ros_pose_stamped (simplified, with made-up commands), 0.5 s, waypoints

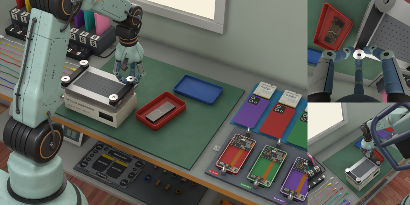R 417 -7 143, 0 0 -100, 13 99 0, 23, tips 0 -19 146, 17 10 146, -17 10 146. Base. Camera -679 -787 1222, 63 40 -66, 52 -85 -2
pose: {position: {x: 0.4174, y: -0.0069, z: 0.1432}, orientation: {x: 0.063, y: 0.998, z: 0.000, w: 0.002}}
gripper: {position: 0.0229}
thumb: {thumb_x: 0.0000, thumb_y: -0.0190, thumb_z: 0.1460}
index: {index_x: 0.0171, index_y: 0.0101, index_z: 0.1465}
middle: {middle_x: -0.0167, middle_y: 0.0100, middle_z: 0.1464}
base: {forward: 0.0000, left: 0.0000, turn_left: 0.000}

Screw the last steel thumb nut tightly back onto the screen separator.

pose: {position: {x: 0.4170, y: -0.0079, z: 0.1421}, orientation: {x: 0.549, y: 0.836, z: 0.001, w: 0.006}}
gripper: {position: 0.0082}
thumb: {thumb_x: 0.0000, thumb_y: -0.0069, thumb_z: 0.1404}
index: {index_x: -0.0007, index_y: 0.0010, index_z: 0.1368}
middle: {middle_x: -0.0004, middle_y: 0.0018, middle_z: 0.1385}
base: {forward: 0.0000, left: -0.0001, turn_left: 0.000}
